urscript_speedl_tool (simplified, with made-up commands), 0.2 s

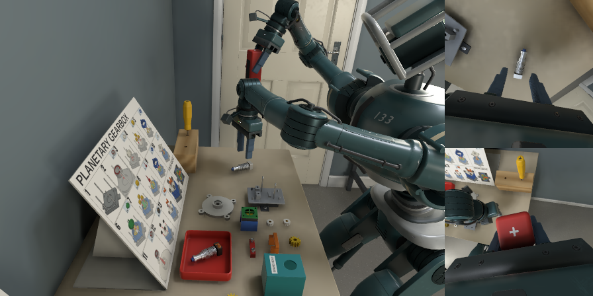R 109 269 1085, -47 87 -17, -35 0 94, 42. L 89 504 931, 0 100 -1, -44 1 90, 45. Base. Camera 576, 2 47 88, 100 -3 0

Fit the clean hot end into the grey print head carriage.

right: speedl(in_tool([0.000, 0.000, 0.000, 0.00, 0.00, 0.00]), a=5)
right: rq_move(181)
left: speedl(in_tool([-0.013, 0.016, 0.055, 0.00, 0.00, 0.00]), a=5)
left: rq_move(152)
set_base([0.000, 0.000, 0.00])
